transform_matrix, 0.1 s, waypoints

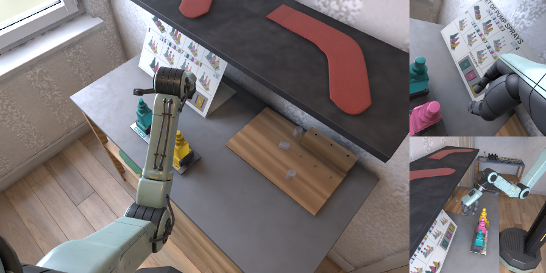R 501 467 169, 2 2 -100, 65 76 2, 11, tips 19 35 149, 21 78 150, 8 52 90, -13 48 79. Base. Camera 237 -91 888, 30 46 -83, 83 -56 -1
matrix: -0.758 0.652 0.015 0.501 0.653 0.758 0.016 0.467 -0.001 0.022 -1.000 0.169; gripper: 0.011; thumb: 0.019 0.035 0.149; index: 0.021 0.078 0.150; middle: 0.008 0.052 0.090; ring: -0.013 0.048 0.079
base: 0.000 0.000 0.000

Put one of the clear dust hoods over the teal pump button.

matrix: -0.757 0.653 0.016 0.536 0.653 0.757 0.016 0.429 -0.002 0.023 -1.000 0.150; gripper: 0.023; thumb: 0.020 0.027 0.149; index: 0.020 0.086 0.150; ring: -0.013 0.048 0.080
